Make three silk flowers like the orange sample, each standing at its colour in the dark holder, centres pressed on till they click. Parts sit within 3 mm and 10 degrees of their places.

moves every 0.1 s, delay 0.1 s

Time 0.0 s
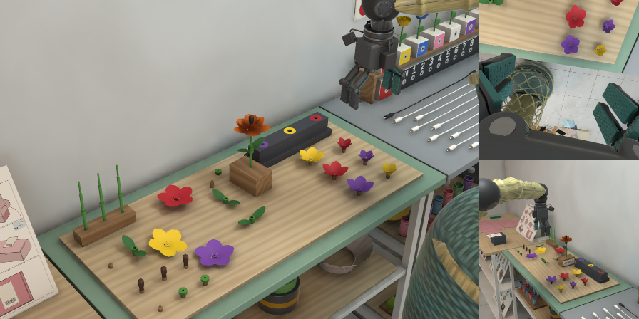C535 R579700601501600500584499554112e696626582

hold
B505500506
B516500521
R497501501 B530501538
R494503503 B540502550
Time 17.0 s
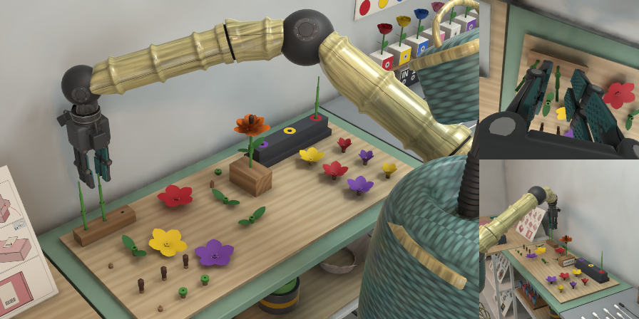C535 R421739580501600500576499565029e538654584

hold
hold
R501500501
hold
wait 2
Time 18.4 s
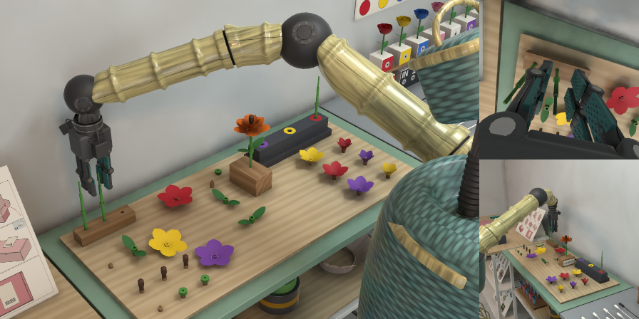C535 R421744580501600500576499565029e537657586

hold
hold
R500499499
R500499499500500500484
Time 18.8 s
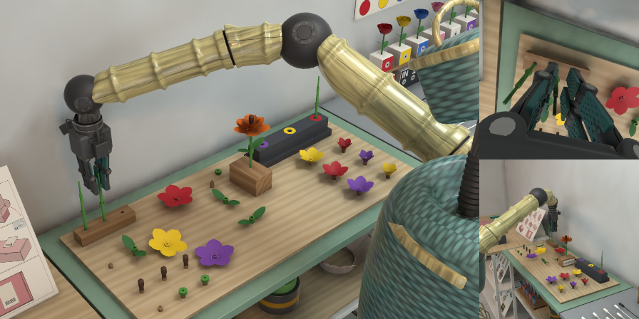C535 R421744580501600500576499565016e537657586

hold
hold
hold
hold
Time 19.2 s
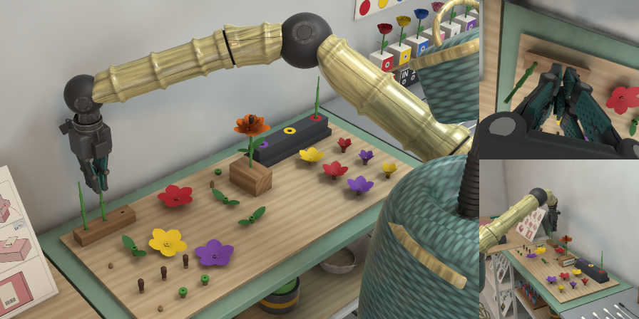C535 R421744580501600500576499565005e537657586

hold
R500490500
R500479500
R500472500
R501471500e505491498
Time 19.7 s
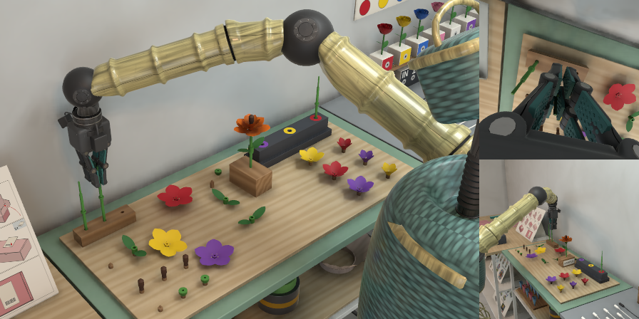C535 R421737580500600500576500565005e538653585

R506474504
R513477510
R521482516
R528488521
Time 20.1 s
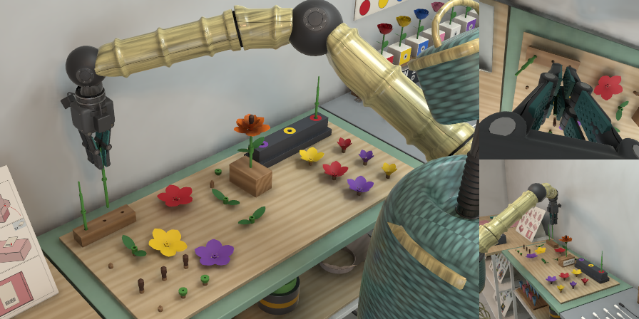C535 R428726586500600500576500565005e545647587

R535489527e533484524
R540488531e538485527
R542487532e540485526
R542488532e540486523
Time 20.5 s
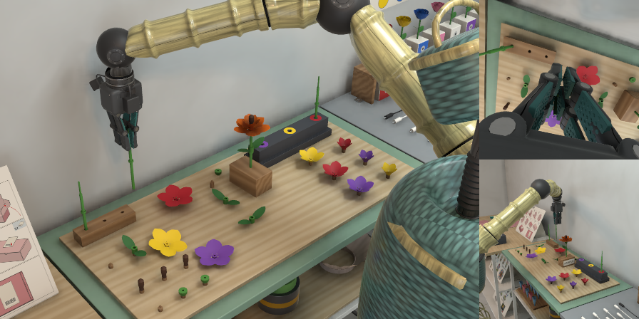C535 R445721599500600500576500565005e561640598

R542490533e540488522
R542492533e540490521
R543493533e540492520
R543494533e540494518
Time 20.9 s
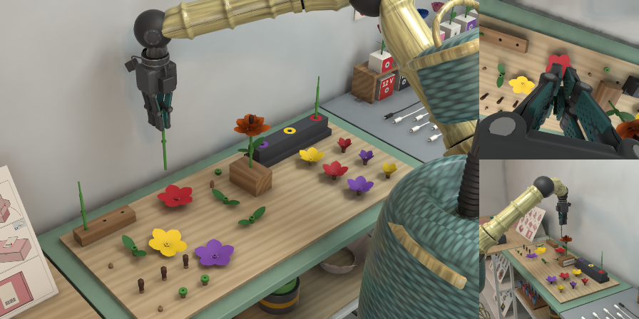C535 R461718611500600500576500565005e579635608

R542494533e540495517
R542495532e540497517
R542497533e540498516
R543499533e539500515
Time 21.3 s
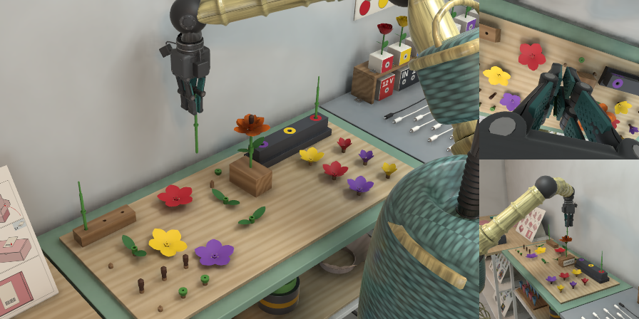C535 R482716628500600500576500565005e597634615

R542500533e539502514
R542500532e539503512
R543501533e539504511
R543502532e538506511
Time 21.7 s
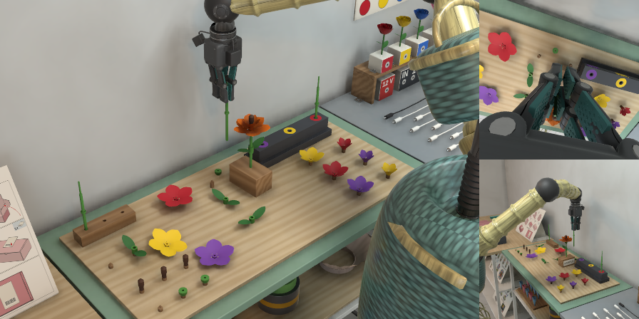C535 R499717640500600500576500565005e615635621

R542503533e537507510
R542505533e536508509
R542507532e536510509
R541507532e535511508
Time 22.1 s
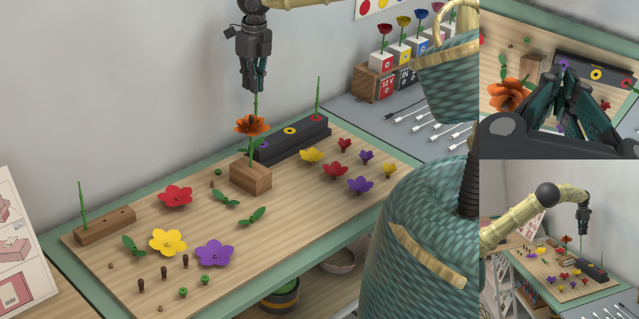C535 R517719655500600500576500565005e632639625

R540508531e532511507
R537508528e530512506
R531509523
R523511517
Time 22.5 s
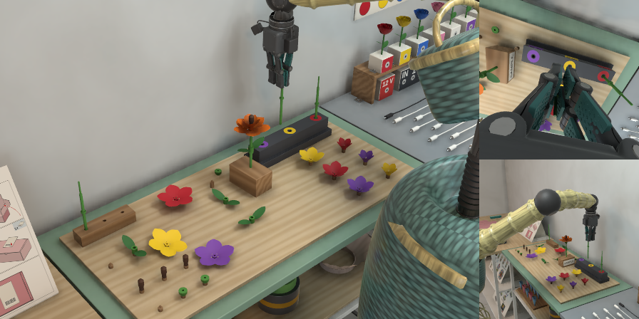C535 R534723667500600499576500565005e645644628

R512513510
R505514504
R501509501
hold
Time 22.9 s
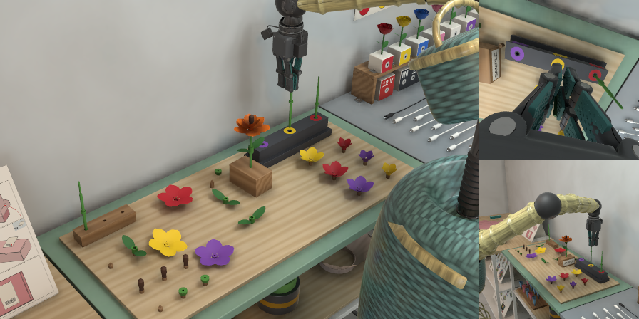C535 R537728670501600500576500565005e647646629

R500499499
hold
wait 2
R499499499
hold
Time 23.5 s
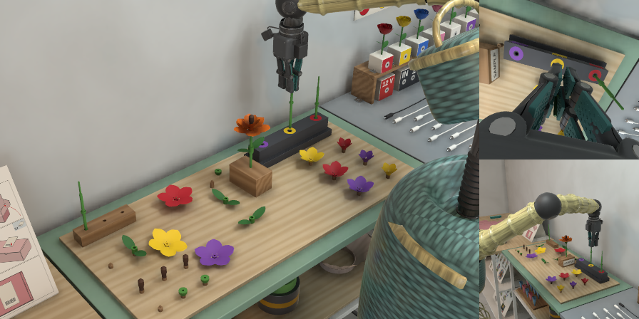C535 R537728670501600500576500565005e647646629

R499499499
hold
hold
R500503500
R500506500
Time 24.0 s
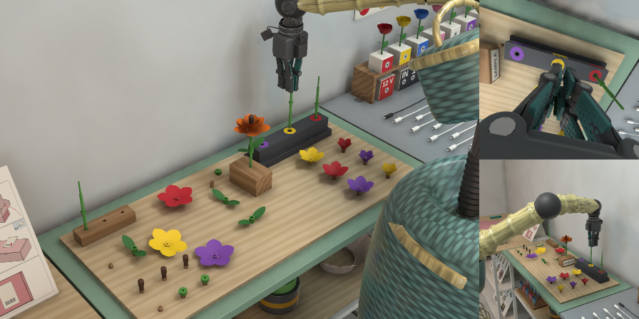C535 R537728670501600500576500565005e647646629

R500507500e501505503
R500507500
R500508499
R500509499
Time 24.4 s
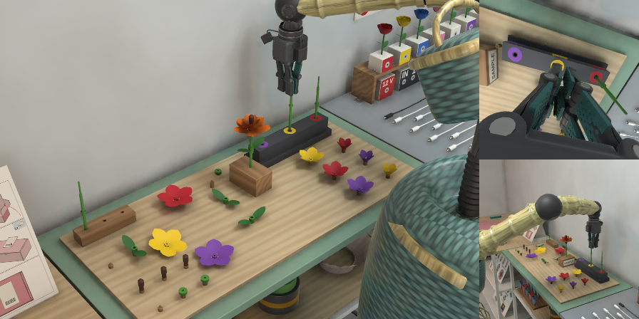C535 R537732670501600500576500565005e647648630

R500513499
R500515499
R499513499
R499509499
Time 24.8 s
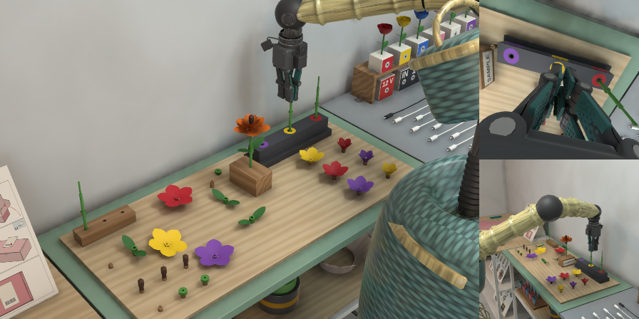C535 R537738670501600500576500565005e646649631

R500504499
hold
R500500500
hold
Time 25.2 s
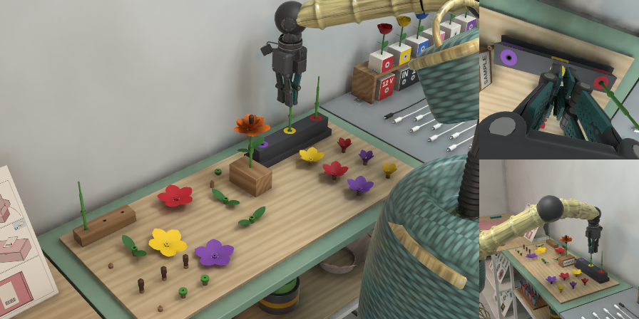C535 R537739670501600500576500565005e646650631

R500500500500500500520
hold
hold
hold
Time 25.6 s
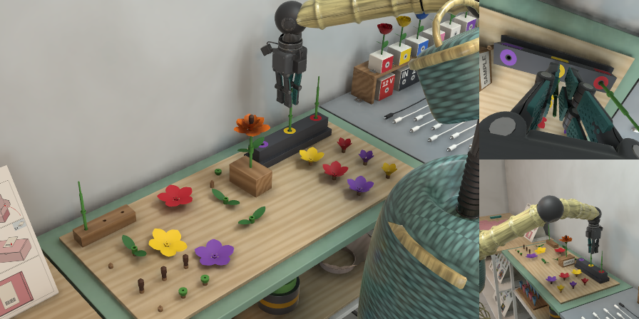C535 R537739670501600499576500565026e646650631

R499497499
R499489499e502499499
R500479499e503496497
R500470499e503492495
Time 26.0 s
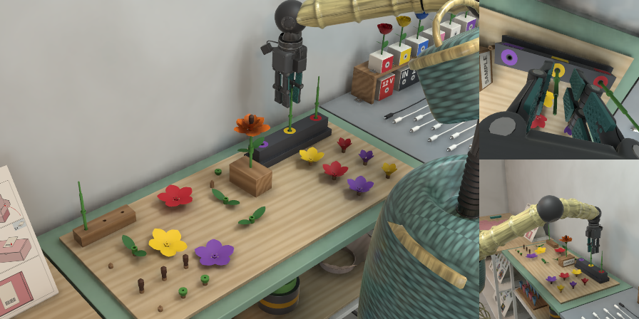C535 R537736670501600500576500565026e647649630

R499465498e502489494
R494468495e497488494
R489476491500500499503e491489494
R480485485500500500503e485491495
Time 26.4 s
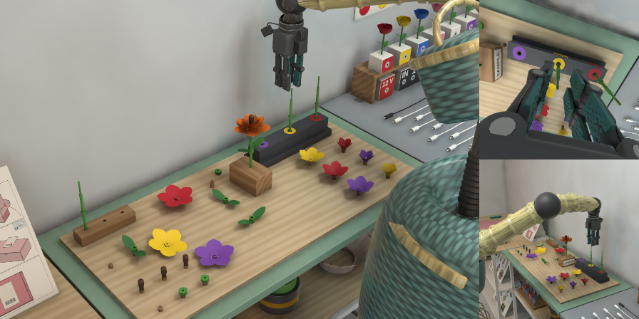C535 R536723669501600500576500565026e646644628

R473491479500500500503e479491496
R466493473e472489495
R460493468e467488494
R457493466e465489493
